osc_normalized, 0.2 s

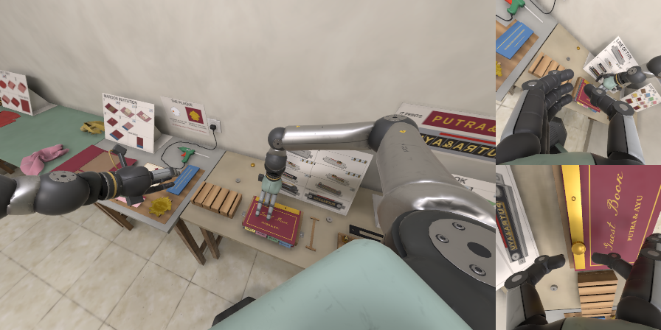R 465 -309 102, -2 1 -100, -67 74 2, 37, tips 0 -28 129, 23 100 132, 0 26 130, -23 101 131. L 525 23 361, 41 -68 -60, -41 -73 55, 16, tips 0 18 144, 23 -16 147, 0 -16 147, -23 -16 146. Base. Head -26 46. Camera 127 -36 757, 62 -30 -72, -44 -90 0

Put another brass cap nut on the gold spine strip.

[-0.001, -0.001, 0.007, 0.000, 0.000, 0.000, 0.42, 0.000, 0.000, 0.000, 0.000, 0.000, 0.000, 0.000, 0.000, 0.000, 0.000, 0.000, 0.000, 0.000, 0.000, 0.000, 0.000, 0.000, 0.000, 0.74, 0.000, 0.000, 0.000, 0.000, 0.000, 0.000, 0.000, 0.000, 0.000, 0.000, 0.000, 0.000, 0.000, 0.000, 0.000, 0.000, 0.000]
